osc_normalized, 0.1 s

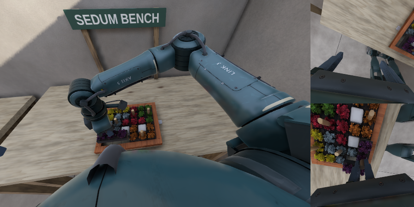R 355 80 963, -1 0 -100, -98 -21 1, 13. L 310 361 1095, 0 0 -100, 0 -100 0, 110. Base. Head -20 48. Camera 103 -27 1356, 63 -23 -74, -34 -94 0

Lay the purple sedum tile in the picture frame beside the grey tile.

[0.003, -0.007, -0.017, -0.001, 0.001, 0.015, 0.99, 0.000, 0.000, 0.000, 0.000, 0.000, 0.000, -1.00, 0.000, 0.000, 0.000, 0.000, 0.000]
